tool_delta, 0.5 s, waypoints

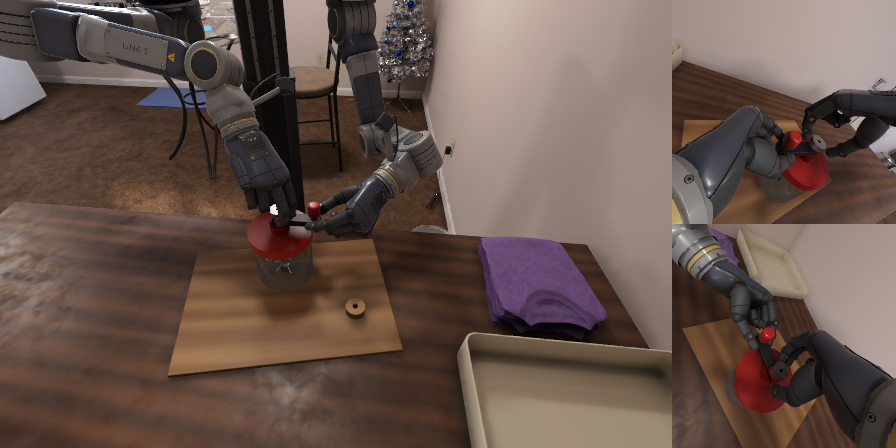R -105 382 449, -1 100 0, 60 1 -80, 37, tips 14 20 125, 24 73 125, 6 72 125, -10 40 64, -22 40 58. L -40 405 447, -91 41 3, 4 0 100, 6, tips 15 -32 124, 16 -62 125, 6 -45 63, -10 -43 56, -22 -42 51. Base. Camera 556, 0 68 73, 100 0 0

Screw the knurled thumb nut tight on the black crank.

R501500500499501410501t500500500i500500500m500500500r500500501l501499502 L500500500500500500494t506463481i507540477m500500500r500501500l500500500 B500500500
